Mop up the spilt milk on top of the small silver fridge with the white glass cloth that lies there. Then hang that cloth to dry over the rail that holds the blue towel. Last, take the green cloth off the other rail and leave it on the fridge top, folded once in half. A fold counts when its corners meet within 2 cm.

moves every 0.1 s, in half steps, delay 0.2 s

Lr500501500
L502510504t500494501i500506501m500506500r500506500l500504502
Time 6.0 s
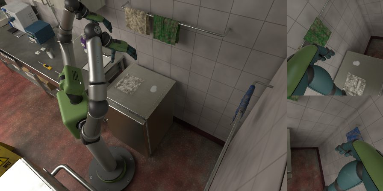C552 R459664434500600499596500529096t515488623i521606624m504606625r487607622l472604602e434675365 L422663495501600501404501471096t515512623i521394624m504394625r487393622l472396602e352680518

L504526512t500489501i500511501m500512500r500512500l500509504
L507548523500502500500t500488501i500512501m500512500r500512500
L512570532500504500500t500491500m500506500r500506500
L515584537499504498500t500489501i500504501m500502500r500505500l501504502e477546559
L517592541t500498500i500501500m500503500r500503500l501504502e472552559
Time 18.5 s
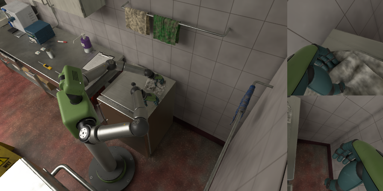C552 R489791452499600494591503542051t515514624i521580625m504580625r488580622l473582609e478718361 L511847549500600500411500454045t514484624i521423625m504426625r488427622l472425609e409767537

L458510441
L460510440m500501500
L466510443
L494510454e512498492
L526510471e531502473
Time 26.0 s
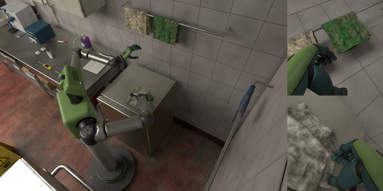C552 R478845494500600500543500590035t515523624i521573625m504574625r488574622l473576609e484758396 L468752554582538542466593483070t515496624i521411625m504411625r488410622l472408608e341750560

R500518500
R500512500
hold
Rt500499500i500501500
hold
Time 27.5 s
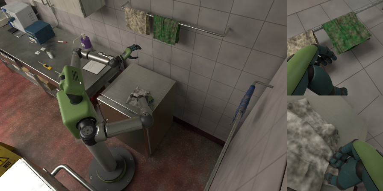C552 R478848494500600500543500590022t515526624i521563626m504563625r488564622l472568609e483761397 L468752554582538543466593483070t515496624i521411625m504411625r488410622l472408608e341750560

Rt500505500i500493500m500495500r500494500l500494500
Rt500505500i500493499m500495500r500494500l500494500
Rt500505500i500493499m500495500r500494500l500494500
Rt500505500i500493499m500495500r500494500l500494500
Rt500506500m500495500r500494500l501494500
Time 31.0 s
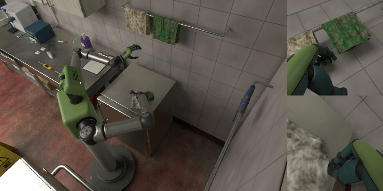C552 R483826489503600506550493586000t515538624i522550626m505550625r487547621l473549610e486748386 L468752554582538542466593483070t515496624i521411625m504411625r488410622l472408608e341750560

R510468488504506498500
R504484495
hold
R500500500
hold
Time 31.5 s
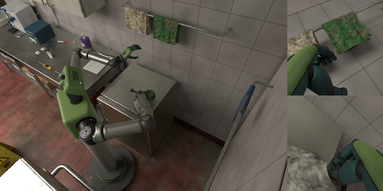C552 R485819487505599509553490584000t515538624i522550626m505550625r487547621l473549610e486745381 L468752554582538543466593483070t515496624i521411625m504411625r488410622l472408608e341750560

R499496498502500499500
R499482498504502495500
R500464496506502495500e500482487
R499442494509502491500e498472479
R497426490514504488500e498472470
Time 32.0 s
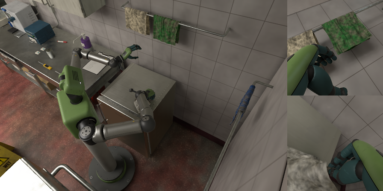C552 R485816486507599511554487583000t515538624i522550626m505550625r487547621l473549610e486744380 L469752554582538542466593483070t515496624i521411625m504411625r488410622l472408608e341750560

R499418489516504487500e496472466
R497414490515504486500e495470469
R498416487515506486500e493472470
R502416483515506486500e493472465
R506416477515508486500e492472463
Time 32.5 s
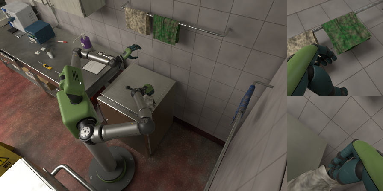C552 R485795484520595523554470578000t515538624i522550626m505550625r487547621l473549610e485737373 L468752554582538542466593483070t515496624i521411625m504411625r488410622l472408608e341750560

R509416469515512486500e490472463
R512416462514514484500e488472459
R516420453511516483500e486474455
R524426445510520484500e485476454
R527428439510522484500e483478450
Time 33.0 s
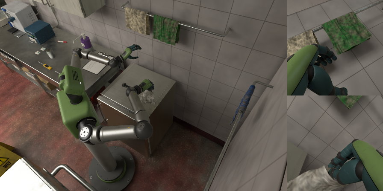C552 R488772476536587533556451567000t515538624i522550626m505550625r487547621l473549610e483729362 L468752554582538542466593483070t515496624i521411625m504411625r488410622l472408608e341750560

R531434433508526485500e481480449
R535438428508528485500e481484449
R535440428508526485500e480486452
R536440425508526485500e480488452
R536440425506528486500e479492455
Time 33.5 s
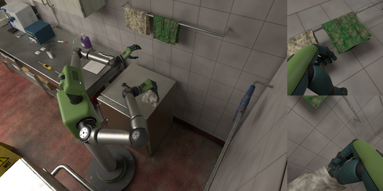C552 R497753458556577530561437549000t514539624i522550626m505550625r487547621l473549610e478723349 L468752554582538542466593483070t515496624i521411625m504411625r488410622l472408608e341750560

R535440428506528486500e480494461
R537440427508528485500e480494461
R536440425508528485500e479496464
R535442428508528485500e481498467
R535440428508528485500e482498469
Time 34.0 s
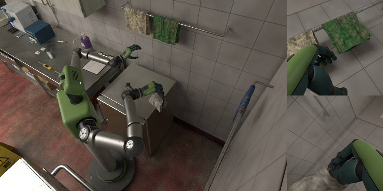C552 R508735437572566519561426528000t514539624i522550626m505551625r487547621l473549610e472721336 L468752554582538542466593483070t515496624i521411625m504411625r488410622l472408608e341750560

R537440427506528486500e483500471
R539440426506528486500e485500474
R536442430508526485500e486500478
R532450439506524486500e489500483
R524460451505520488500
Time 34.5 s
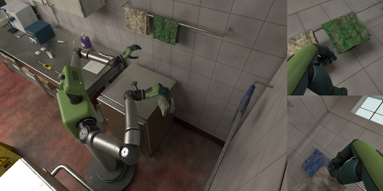C552 R518719417584555503555417507000t514539624i522550626m505551625r487547621l473549610e467721327 L468752554582538542466593483070t515496624i521411625m504411625r488410622l472408608e341750560

R516476469504512494500
R508488485
hold
hold
hold
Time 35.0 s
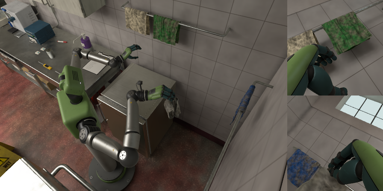C552 R523711407587549494549413498000t514539624i522550626m505551625r487547621l473549610e465722324 L468752554582538543466593483070t515496624i521411625m504411625r488410622l472408608e341750560

hold
hold
hold
hold
hold
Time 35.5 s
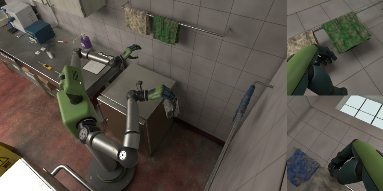C552 R523711407587549494549413498000t514539624i522550626m505551625r487547621l473549610e465722324 L468752554582538543466593483070t515496624i521411625m504411625r488410622l472408608e341750560

hold
hold
hold
hold
hold
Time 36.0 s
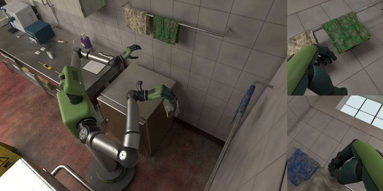C552 R523711407587549494549413498000t514539624i522550626m505551625r487547621l473549610e465722324 L468752554582538543466593483070t515496624i521411625m504411625r488410622l472408608e341750560

hold
hold
hold
hold
hold
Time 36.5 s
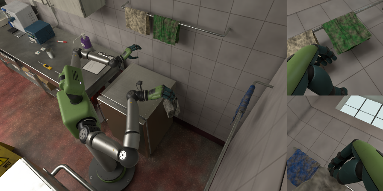C552 R523711407587549494549413498000t514539624i522550626m505551625r487547621l473549610e465722324 L468752554582538543466593483070t515496624i521411625m504411625r488410622l472408608e341750560

hold
hold
hold
R495504512500494500500 L499500498500504500500t500494500i500506500m500505500r500505500l500505501
R488510524500488500500 L498502496499506503500r500510500l500510501
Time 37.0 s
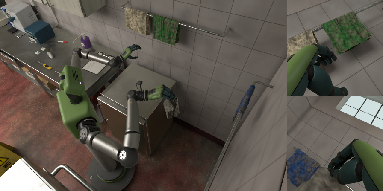C552 R523711407587549494549413498000t514539624i522550626m505551625r487547621l473549610e465722324 L468752554582538543466593483070t515496624i521411625m504411625r488410622l472408608e341750560

R481518537500478500500 L499502494500508504500t500494500i500506500m500505500r500504500l500505500
R476524550498470501500e500508496 L499502489500512504500t500495500i500505500m500505500r500505500l500504500
R471526558498466501500e500506496 L498502487498514505500t500495500i500504500m500505500
R468526561499464503500e503510496 L497504486499518507500m500501500l500502500
R470528560499464503500e504514498 L498504483500520509500t501488499i500507500m500503500
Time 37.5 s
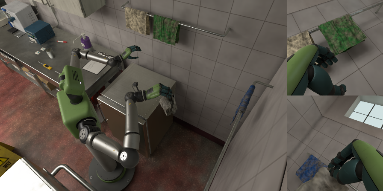C552 R518715417586549510549413508000t514539624i522550626m505551625r487547621l473549610e465723324 L468752552584540536462591486055t515488624i521419625m504418625r488418622l472417609e338750560

R470528560499464503500e504514498 L498504483498520510500t500499500i500501500m500501500
R468528561498462501500e504512500 L498504483498520510500t500502500
R467528562498462501500 L498504483500520509500
R468528559499464503500 L498504483500520509500
R468528559499462503500 L498504483500520509500
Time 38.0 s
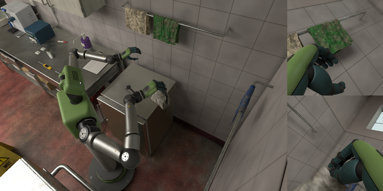C552 R509723435577551538544414526000t514539624i522550626m505551625r487547621l473549610e467726324 L468754546585548520452588493048t515484624i521422625m504420625r488420622l472418609e334750559

R466528560499462503500 L500504482498522510500
R468528559499464503500e511508512 L501504484497520508500
R466528560498464501500e513508516 L499504485499520507500
R465530559498462501500e516512519 L498506483500520509500
R465530559499462503500e518514522 L500506482500520509500
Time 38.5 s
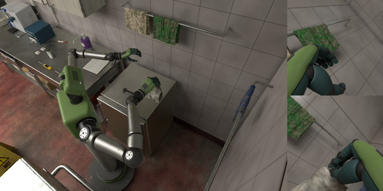C552 R498732454557554563533416542000t514539624i522550625m505551625r487547621l473549610e471730327 L468755541583556502444583504050t515486624i521421625m504420625r488420622l472418609e331750559

R465528559499464503500e521516527 L501504484500520509500
R465526559499464503500e523518531 L501504484498520510500
R466526556498464501500e522520534 L500504482498520510500
R467526553500466500500e524524537 L500504482500520509500
R467526553501468502500 L501504484500520509500
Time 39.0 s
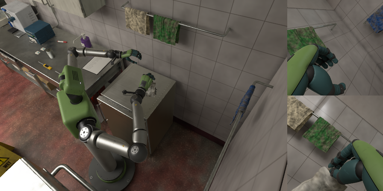C552 R488739469533556576520417552000t514539624i522550625m505551625r487547621l473549610e475733333 L467757536577563488439578514050t515486624i521421625m504420625r488420622l472418609e332746559

R465526554499468503500 L501506484500520509500
R466524551498468501500 L499506485500518509500
R465524550498468501500 L500502487499516507500
R470522547499472503500 L502502490498512505500
R476518537499478503500 L501502493500508504500
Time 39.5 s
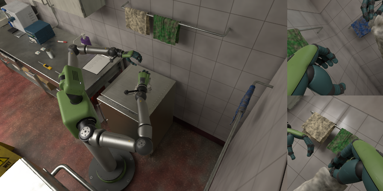C552 R477746485506557582503418557000t514539624i522550625m505551625r487547621l473549610e482742347 L467759531567569474436572526050t515486624i521421625m504420625r488420622l472418609e337739559

R483512524500484500500 L500502496499506503500
R492506511500492500500
hold
hold
L499500498
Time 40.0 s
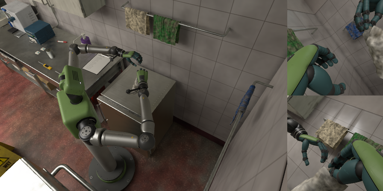C552 R472749491495558582496418557000t514539624i522550625m505551625r487547621l473549610e485745354 L467759529565570470436571529050t515486624i521421625m504420625r488420622l472418609e338738559

R500500500
hold
hold
hold
hold
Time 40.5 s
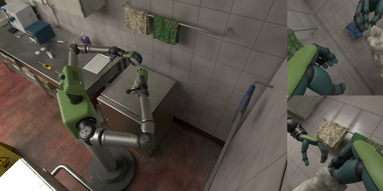C552 R472749491495557582496418557000t514539624i522550625m505551625r487547621l473549610e485745354 L467759529565570470436571529050t515486624i521421625m504420625r488420622l472418609e338738559

hold
hold
hold
hold
hold
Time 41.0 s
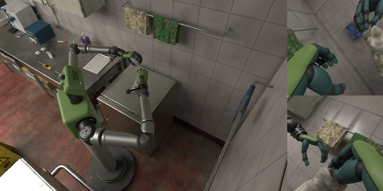C552 R472749491495557582496418557000t514539624i522550625m505551625r487547621l473549610e485745354 L467759529565570470436571529050t515486624i521421625m504420625r488420622l472418609e338738559

hold
hold
hold
hold
hold
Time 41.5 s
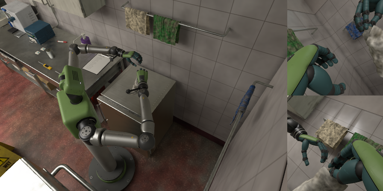C552 R472749491495557582496418557000t514539624i522550625m505551625r487547621l473549610e485745354 L467759529565570470436571529050t515486624i521421625m504420625r488420622l472418609e338738559

hold
hold
hold
hold
hold
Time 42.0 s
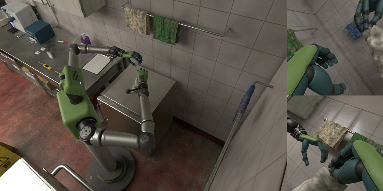C552 R472749491495557582496418557000t514539624i522550625m505551625r487547621l473549610e485745354 L467759529565570470436571529050t515486624i521421625m504420625r488420622l472418609e338738559

hold
hold
hold
hold
hold
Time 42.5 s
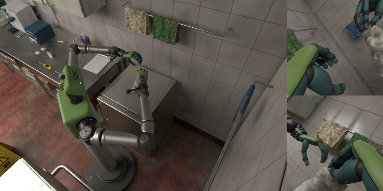C552 R472749491495557582496418557000t514539624i522550625m505551625r487547621l473549610e485745354 L467759529565570470436571529050t515486624i521421625m504420625r488420622l472418609e338738559

hold
hold
hold
hold
hold
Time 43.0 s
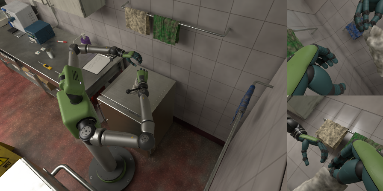C552 R472749491495557582496418557000t514539624i522550625m505551625r487547621l473549610e485745354 L467759529565570470436571529050t515486624i521421625m504420625r488420622l472418609e338738559

R500498500500494500500 L504502498500502504500t500505500i500494500m500495500r500495500l501497500
R498498501500488500500 L508506498499506507500t500507500i500492500m500493500r500493500l500493500
R499498503500480500500 L513512495497508511500
R499498503500474500500 L517518494494510514500t500504500e535494502
R499498503500470500500 L522522491494514519500l500499500
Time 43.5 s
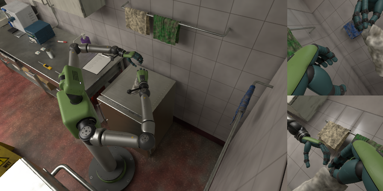C552 R472749491490557581493418557000t514539624i522550625m505551625r487547621l473549610e485746354 L468760529561572468434569530061t515491624i521415625m504415625r488414622l472413609e340737559

R497496504500466500500 L525524492493516522500
R497496504500466500500 L525524492493516522500
R497496504500466500500 L524526490491516522500e559492497
R497496504500466500500e506514542 L526526489491516522500e561500496
R497496504501466502500e503512546 L527526491493514522500
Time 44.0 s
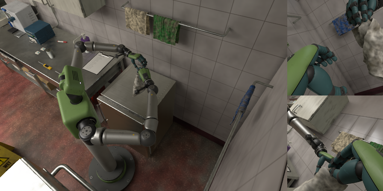C552 R470748492467558575476418552000t514539624i522549625m505551625r487547621l473549610e486748360 L473767526541580456427558536065t515493624i521413625m504414625r488413622l472411609e353733558

R496496505501466502500e503504550 L526524489492514520500
R496496505500466500500e501502554 L524524490492516520500
R496496505500468500500 L522524491494514519500
R497498504500472500500 L519518493495512516500
R496498502500480500500 L513512495497508511500
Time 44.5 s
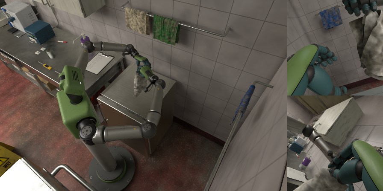C552 R469747493445557560461418542000t514539624i522549625m505551625r487547621l473549610e487750373 L479774522518582446422545543065t515493624i521413625m504413625r488413622l472411609e370732556

R497498504500486500500 L510510497497504508500
L505504497499502503500
hold
L499500498
hold
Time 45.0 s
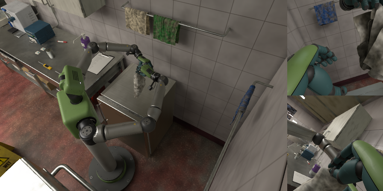C552 R468747493437557552456418536000t514539624i522549625m505551625r487547621l473549610e486750383 L482777521508582443421540547065t515493624i521413625m504413625r488413622l472411609e379733553

hold
hold
hold
hold
hold
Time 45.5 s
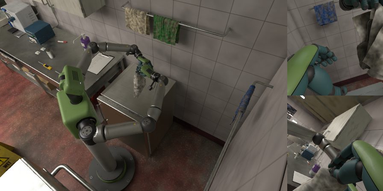C552 R468747493437557552456418536000t514539624i522549625m505551625r487547621l473549610e486750383 L482777521508582443421540547065t515493624i521413625m504413625r488413622l472411609e379733553

hold
hold
hold
hold
hold
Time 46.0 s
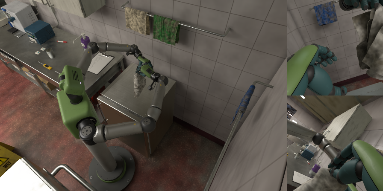C552 R468747493437557552456418536000t514539624i522549625m505551625r487547621l473549610e486750383 L482777521508582443421540547065t515493624i521413625m504413625r488413622l472411609e379733553

hold
L499494498496500506500t500493500i500506500m500506500r500505500l500504500
L500488496492502511500t500488500i500512500m500511500r500511500l500510500
L503480492487502518500t500487500i500512500m500512500r500512500l500510500
L503476489481500523500t500497500i500501500m500501500r500506500e522502491
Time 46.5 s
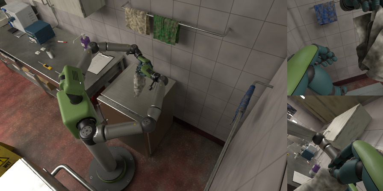C552 R468747493437557552456418536000t514539624i522549625m505551625r487547621l473549610e486750383 L482776521506581441420539546059t515490624i521416625m504416625r488415622l472414610e380733553

L503472487478500527500t501488498i500506499m500503499r500505500l500506500e523508493
L502472486479502529500t500499500i500504500m500504500l500503500e527506491
L502470486479502529500t500497500m500505500l500503500e528500488
L502470486476502528500t500499500i500501500m500501500e527498486
L502472486476502528500t501485497i500507499m500502499
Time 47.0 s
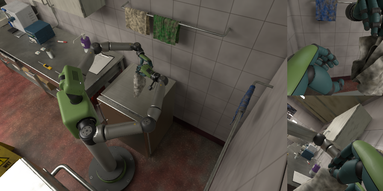C552 R468747493437557552456418536000t514539624i522549625m505551625r487547621l473549610e486750383 L481768517487568428413527541036t515478624i521428625m504426625r488427622l472425610e386733551

L502472486479502529500t500499500i500501500m500501500
L502472486479502529500t500494499i500505499m500504499
L502472486477502530500t499508502i500496501m500500501
L501472484479502529500
L498476483482500525500
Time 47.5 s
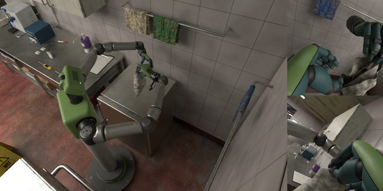C552 R468747493437557552456418536000t514539624i522549625m505551625r487547621l473549610e486750383 L481759512470545416408511538026t515472623i521432625m504430624r488427622l472425610e392733547

L492484475486500516500
L486492464489500510500
L485498463496500505500
L487504466
L490506471
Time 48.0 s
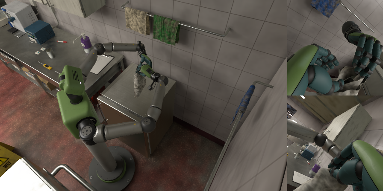C552 R468747493437557552456418536000t514539624i522549625m505551625r487547621l473549610e486750383 L479754505463527411408500538034t515478624i521428626m504428626r488427622l472425610e393732547

L490504476
L493500486
L497500495
hold
hold
